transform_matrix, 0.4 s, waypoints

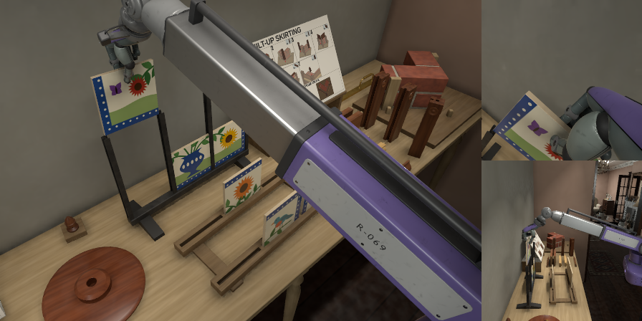R 814 324 485, 4 2 -100, 93 36 4, 3, tips 16 38 121, 23 57 122, 6 56 123, -7 28 68, -17 29 62. Base. Camera 30 384 904, 67 -30 -68, -41 -91 0
matrix: -0.359 0.933 0.037 0.814 0.933 0.358 0.017 0.324 0.003 0.041 -0.999 0.485; gripper: 0.003; thumb: 0.016 0.038 0.121; index: 0.023 0.057 0.122; middle: 0.006 0.056 0.123; ring: -0.007 0.028 0.068; little: -0.017 0.029 0.062
base: 0.000 0.000 0.000

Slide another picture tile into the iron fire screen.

matrix: -0.355 0.933 0.052 0.814 0.935 0.355 -0.001 0.323 -0.019 0.048 -0.999 0.477; gripper: 0.000; thumb: 0.019 0.062 0.109; index: 0.022 0.048 0.119; middle: 0.005 0.043 0.116; ring: -0.008 0.028 0.065; little: -0.015 0.030 0.064
